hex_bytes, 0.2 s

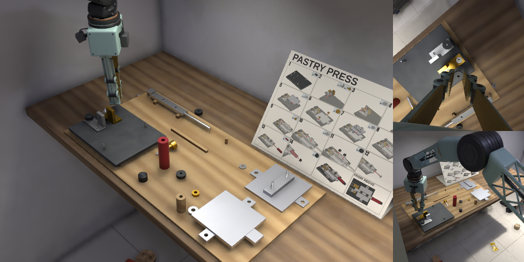R -252 743 1180, 1 100 1, 1 -1 100, 25. Base. Camera 844, 0 60 80, 100 0 0

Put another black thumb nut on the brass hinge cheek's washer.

9477EE80C7F77F778BE8B800800800
